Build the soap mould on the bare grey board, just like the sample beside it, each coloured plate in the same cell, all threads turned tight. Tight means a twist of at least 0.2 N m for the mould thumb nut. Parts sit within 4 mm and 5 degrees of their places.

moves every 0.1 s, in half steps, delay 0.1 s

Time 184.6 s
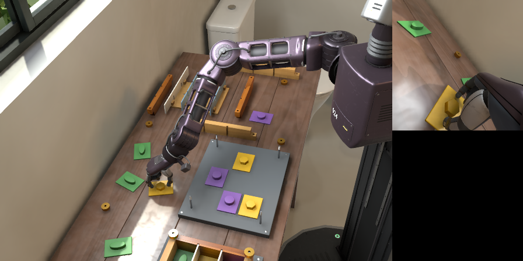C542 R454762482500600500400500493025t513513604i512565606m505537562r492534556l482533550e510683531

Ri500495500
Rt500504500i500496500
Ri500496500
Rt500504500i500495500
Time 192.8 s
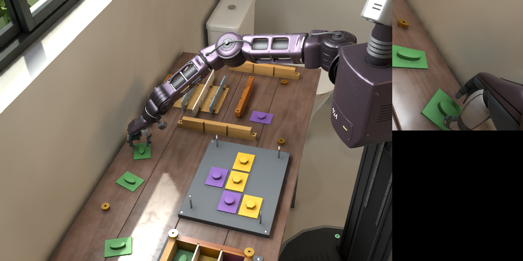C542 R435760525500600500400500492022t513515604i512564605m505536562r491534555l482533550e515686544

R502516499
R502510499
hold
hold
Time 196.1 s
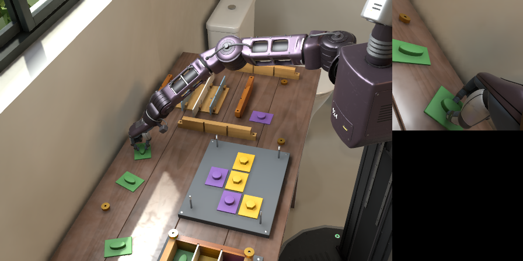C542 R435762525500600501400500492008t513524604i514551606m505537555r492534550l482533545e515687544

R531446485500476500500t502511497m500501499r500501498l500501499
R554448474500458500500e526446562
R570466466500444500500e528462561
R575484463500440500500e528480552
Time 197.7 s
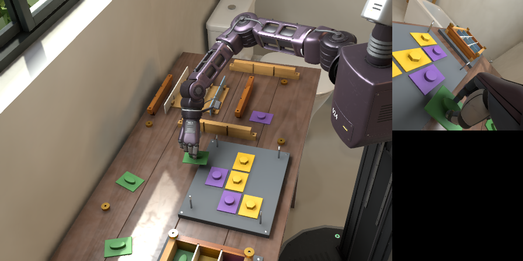C542 R484749500499600500491500400008t514524604i513551605m506537552r492536547l482535543e528681566

R576498461498440500500
R575498463500438500500
R573498462500440500500e483498477
R576498461500440498500e478492472
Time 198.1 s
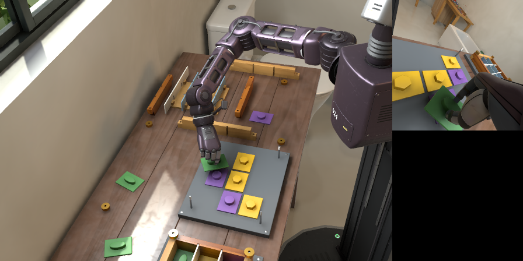C542 R499748493499600499532500405008t514524604i513551605m506537552r492536547l482535543e526683564

R575498463500440498500
R575498463500440500500
R575496463500440500500
R573500462500440500500
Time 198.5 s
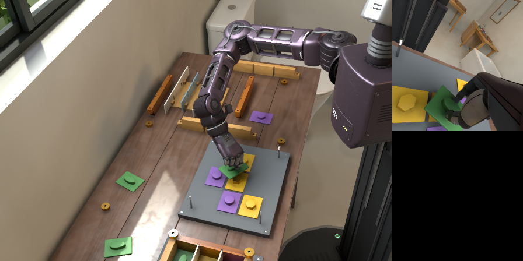C542 R513747485499600499568500427008t514524604i513551605m506537552r492536547l482535543e521683557

R569510463500444500500t500511497i502489497
R561522468500452498500e476508447
R543532478500468498500
R524534487500482500500
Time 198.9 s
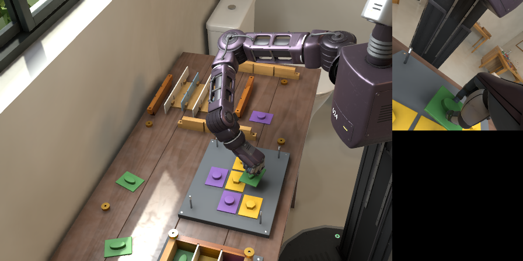C542 R528750478500600499592500461008t513524604i513552606m506537552r492536547l482535543e515686545

R509528496
R504520499500498500500
R500512498
R500508498
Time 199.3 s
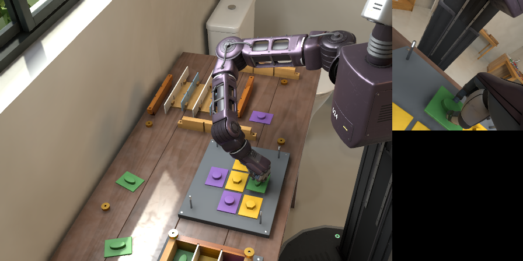C542 R530754477500600499594500465008t513524604i513552606m506537552r492536547l482535543e515688543

hold
hold
R502502499
hold
hold
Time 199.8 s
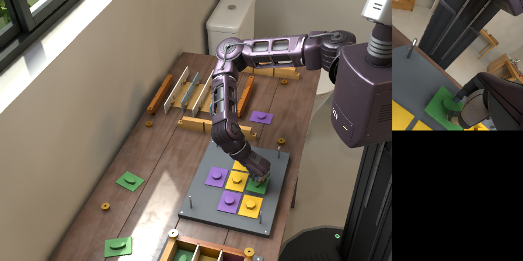C542 R530755477500600499594500465008t513524604i513552606m506537552r492536547l482535543e515689543

hold
R499506498499496498500
R497512497499494496500
R497514495
R499512498
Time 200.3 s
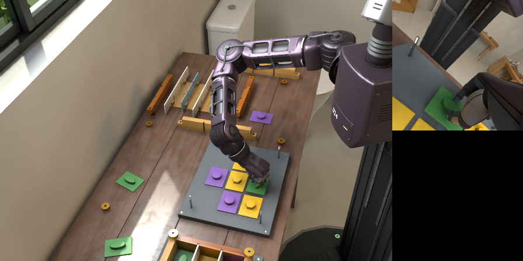C542 R529756477502600498595497467008t513524604i513552606m506537552r492536547l482535543e515690542

R500506498500498500500
hold
R502502499
hold
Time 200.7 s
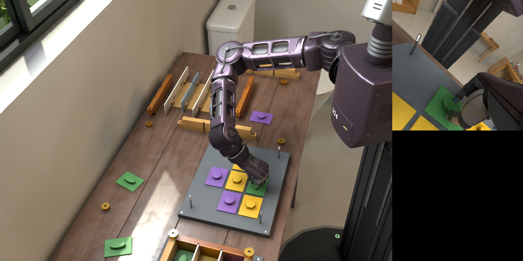C542 R529757477502600498595497468008t513524604i513552606m506537552r492536547l482535543e515691542

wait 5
R500504498t501506499i501494499
Rt499500500i500499500
Rt500498500i500502500
Rt500496500i500504500
Rt500491500i500511499m500500502r500500501l500500501
Rm500499506r500497503l501498502
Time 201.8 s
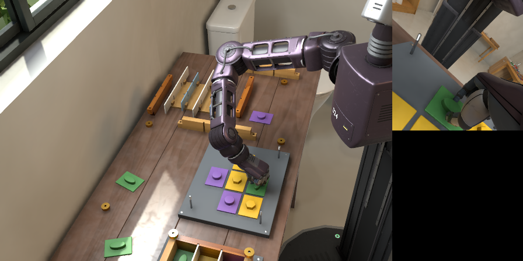C542 R529758477502600498595497468013t513521604i513555606m506537552r492536547l482535543e515691542

Rt500496500i499506499m500499507r500498505l500498504
R502500499m500499506r500499503l500499503
R502490499t500501500m500500504r500500502l500500502
R502474499m500500503r500500502l500501503
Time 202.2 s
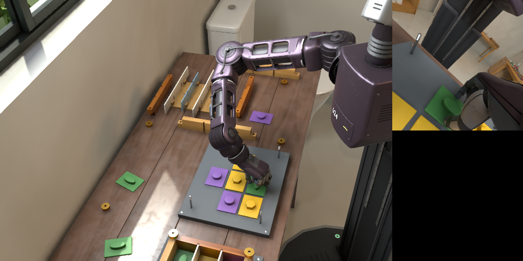C542 R529758477502600498595497468022t513515605i513563605m506536560r492534551l482533546e515691542

R500452498
R500434498r500500502l500500501e495454511
R500430498r500500503l501499502e496448516
R502440499l501499501
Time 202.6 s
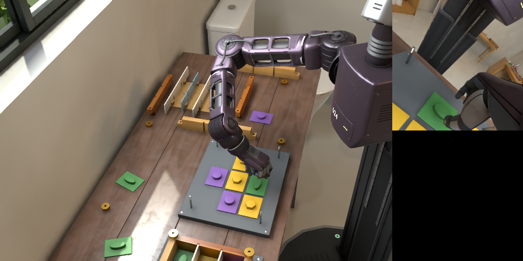C542 R529745477502600498595498468021t513516605i512563605m506536562r492533554l482533549e514684544

R502460499
R502482499
hold
hold
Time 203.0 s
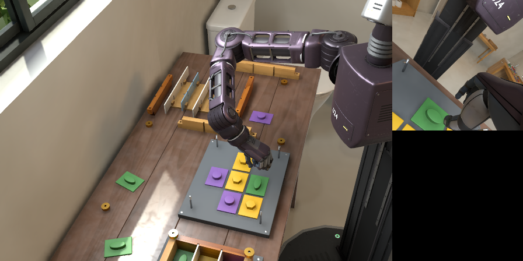C542 R529740477502600498595497468021t513516605i512563605m506536562r492534556l482533550e514681544

hold
B502503503
B509511513
B518524527
B526535540
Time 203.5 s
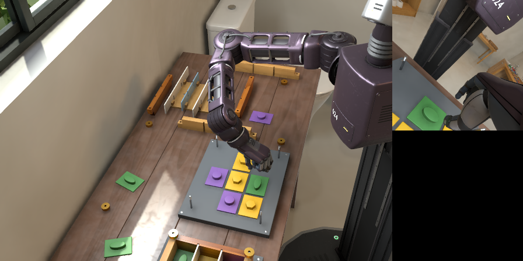C542 R528740473502600498595497470021t513516605i512563605m506536562r492534556l482533550e512681541

B532544549
R498504493 B535548554
B534547552
B530542546
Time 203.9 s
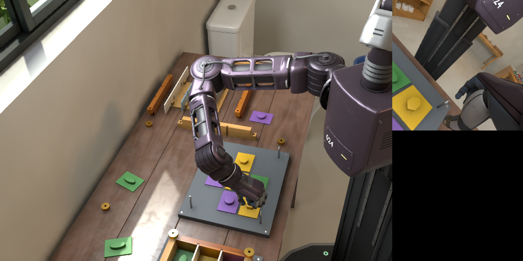C542 R520740439503600499599497484021t513516605i512563605m506536562r492534556l482533550e497681508

B525533538
B516521525
hold
hold
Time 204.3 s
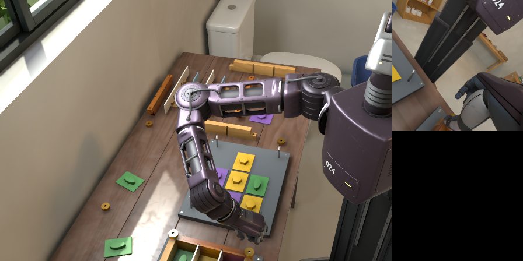C542 R519740416503600500600497494021t513516605i512563605m506536562r492534556l482533550e487681478

hold
hold
hold
hold
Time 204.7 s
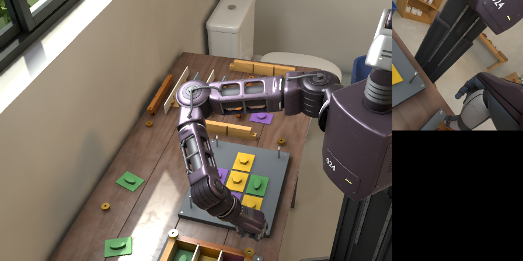C542 R519740418503600499600497494021t513516605i512563605m506536562r492534556l482533550e487681479

hold
hold
R489480501500508500500
R471464501500518500500
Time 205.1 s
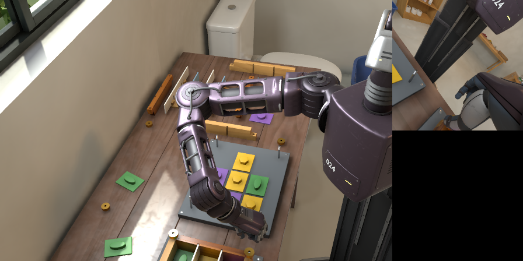C542 R519740418503600499600497493021t513516605i512563605m506536562r492534556l482533550e487681479

R441472506500534500500
R417494511502550500500
R404510512501558502500
R403514511501558502500e511494546
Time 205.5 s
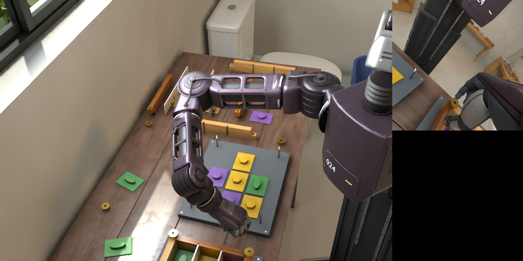C542 R506735419502600499594497467021t513516605i512563605m506536562r492534556l482533550e488679487

R401514511500558502500e511492540
R401512511500560502500e509494531
R401514511501560502500e507498522
R403514511502560500500e506500516
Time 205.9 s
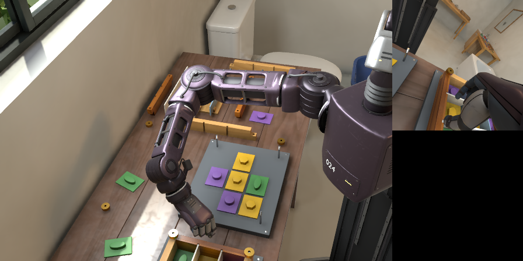C542 R485738422501600498574498432021t513516605i512563605m506536562r492534556l482533550e490679494

R403514511502558500500e504502509
R400514513501560502500e504500509
R401514511501560502500
R399512510500560502500
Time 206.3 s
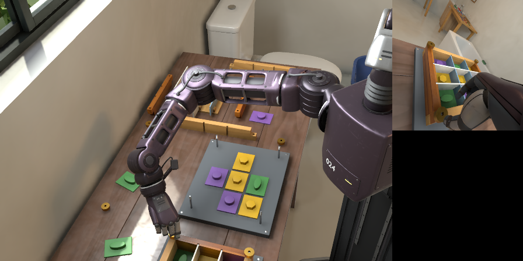C542 R463741425501600499536499407021t513516605i512563605m506536562r492534556l482533550e491680495

R403512509500558502500
R401514509501560502500e491500477
R403516509502558500500e493500471
R403520509502558500500e489504460
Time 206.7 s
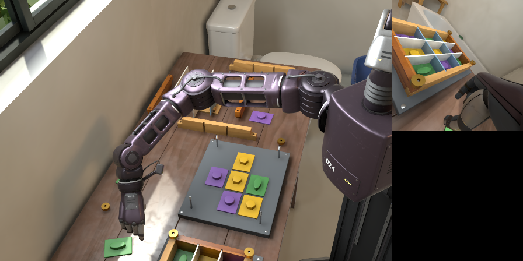C542 R445743427500600500501499400021t513516605i512563605m506536562r492534556l482533550e490682493

R411542509502554500500e491520452
R424562506501546502500e495532445
R452570503501530502500
R480560499501514502500
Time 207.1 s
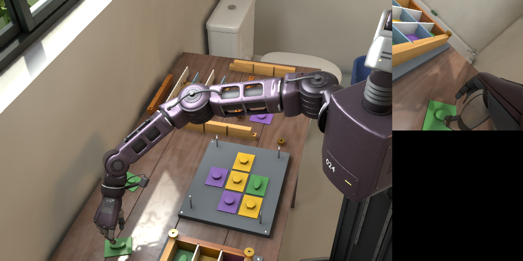C542 R427753430501600500465500406021t513516605i512563605m506536562r492534556l482533550e488688481

R497540497
hold
hold
hold
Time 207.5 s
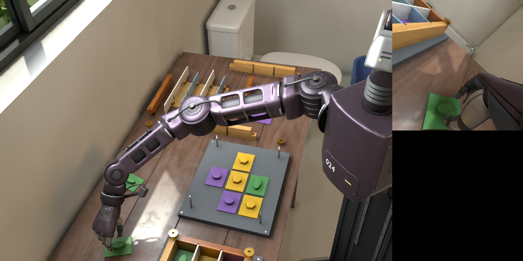C542 R427758429500600500464500407021t513516605i512563605m506536562r492534556l482533550e489692478

hold
hold
R500498498
hold
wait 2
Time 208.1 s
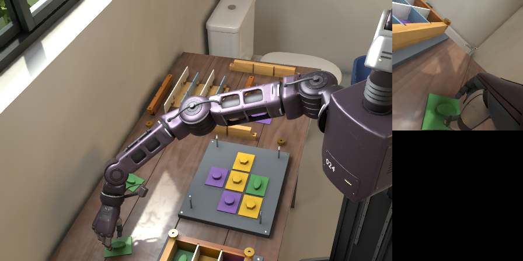C542 R427758429500600501464501407021t513516605i512563605m506536562r492534556l482533550e489692478

R504512501
R503520503498500500500
R503524503
R502518500
R502510499
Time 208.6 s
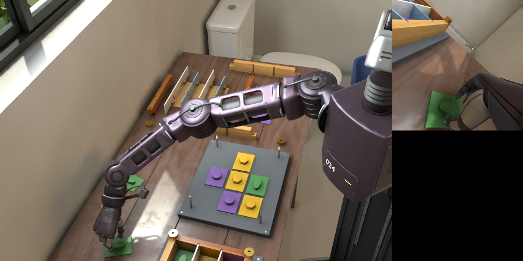C542 R427761430500600500464500407021t513516605i512563605m506536562r492534556l482533550e489694477

hold
R502502499
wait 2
Rt500505500i500496500
hold
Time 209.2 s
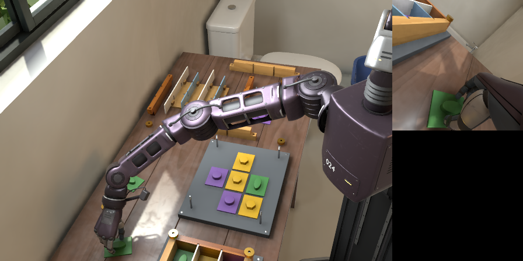C542 R427762430500600500464500407021t513516605i512563605m506536562r492534556l482533550e490695476

Rt500505500i500496500
Rt500504500i500496500
Rt500504500i500496500
Rt500504500i500496500
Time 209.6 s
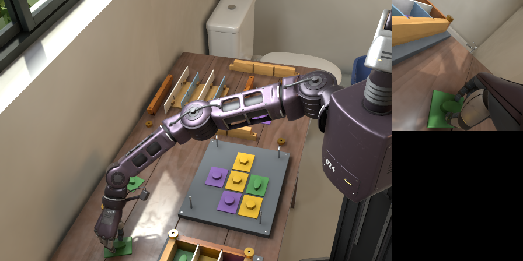C542 R427762430500600500464500407013t513521605i513558605m506536562r492534556l482533550e490695476

Rt499504500i500496500
Rt499501500i500499500
Rt500505498i501494498m500500499r500500499l500500499
Rt501510497i502490497m500500497r500500497l500500498
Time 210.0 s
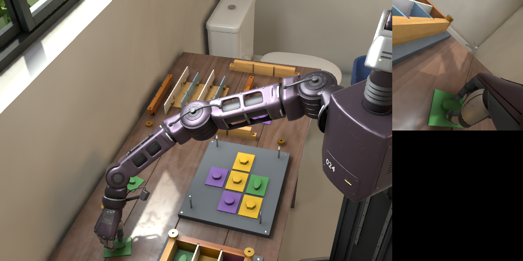C542 R427762430500600500464500407010t513524605i512556606m506536562r492534556l482533550e490695476

hold
Ri501491498m500500497l501500498
Rt501509498m500500497r500500498l501500498
Rr500500498
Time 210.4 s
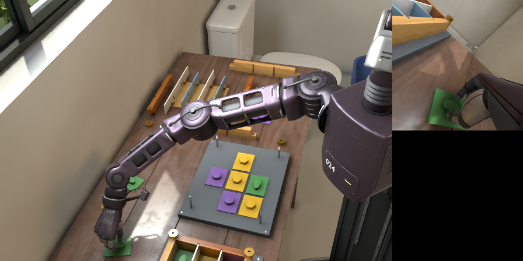C542 R427762430500600500464500407008t513525604i513554605m506536559r492533553l483533548e490695476

Rt501510497m500500497r500500498l500500498
R500496500
R500476500m500500497r500500498l500500498
R504452501
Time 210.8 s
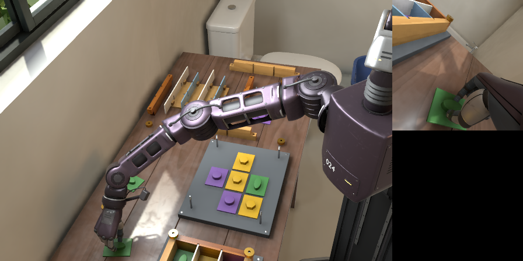C542 R427761430500600500464500407007t513526604i513555605m506536555r492533551l482533545e489694477

R518426509500492500500
R538416520500480500500i501490497m500501499r499501498l500501499
R565434539500464500500e511444587
R588460551500452500500e524462594
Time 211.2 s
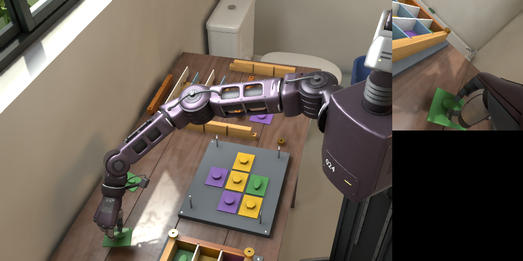C542 R430749431500600500469500405007t513526604i513555605m506537554r492533549l482533544e489686486

R601476558500444500500e531474592
R605478561500442500500e536480587
R605480561499444498500i502490497r500501499l500501499e537482577
R605482559499444498500e540486572
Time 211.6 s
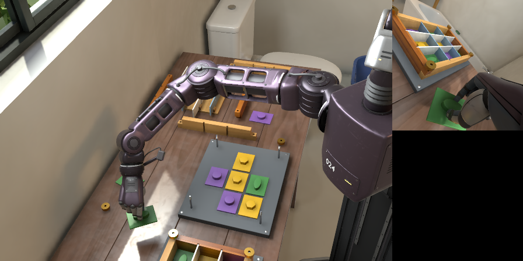C542 R451742444499600500508500400007t514526604i513554605m506537553r491534548l482534544e497679508

R605482559500442498500e540486563
R605482561500440498500e541484560
R605482561500442498500
R605486561500442498500r500501500
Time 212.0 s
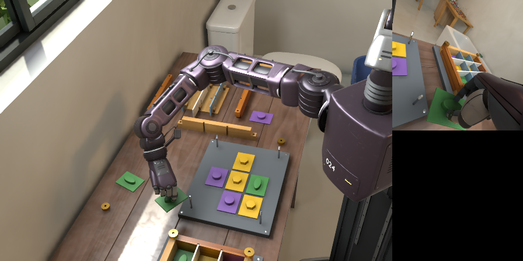C542 R471738456500600500545500411008t514525604i513554605m506537553r492535547l482535543e505677520

R599502557500446498500
R590526551500450498500
R560558533500466498500
R531582516500482498500
